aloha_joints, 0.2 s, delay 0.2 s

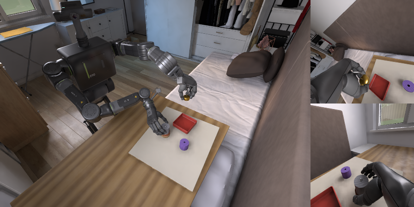R joints 65 -2 -76 74 -3 -92 137, 624 58 78, 65 28 -71, 52 -84 14, 69, tips 15 5 124, 21 88 125, 4 89 126, -13 88 122, -27 87 110. L joints 105 0 -84 30 53 -102 84, 677 158 268, 0 -1 -100, -47 -88 1, 26, tips 16 -25 124, 22 -67 125, 4 -66 125, -12 -61 122, -28 -63 109. Torso joints 268. Base. Camera 995 -364 779, -53 51 -68, 72 70 -4
[1.838, 0.006, -1.464, 0.523, 0.924, -1.776, 1.464, 0.27, 0.016, -0.025, 0.124, 0.022, -0.067, 0.125, 0.004, -0.066, 0.125, -0.012, -0.061, 0.122, -0.028, -0.063, 0.109, 1.137, -0.026, -1.327, 1.298, -0.048, -1.613, 2.399, 0.71, 0.015, 0.005, 0.124, 0.021, 0.088, 0.125, 0.004, 0.089, 0.126, -0.013, 0.088, 0.122, -0.027, 0.087, 0.110, 0.268, 0.000, 0.000, 0.000]

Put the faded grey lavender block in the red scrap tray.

[1.838, 0.006, -1.464, 0.523, 0.924, -1.777, 1.464, 0.12, 0.017, -0.043, 0.119, 0.020, -0.054, 0.122, 0.005, -0.061, 0.124, -0.012, -0.061, 0.122, -0.028, -0.063, 0.109, 1.138, -0.027, -1.327, 1.297, -0.048, -1.612, 2.399, 0.52, 0.015, 0.016, 0.124, 0.021, 0.077, 0.125, 0.004, 0.078, 0.126, -0.013, 0.077, 0.122, -0.028, 0.079, 0.109, 0.268, 0.000, 0.000, 0.000]
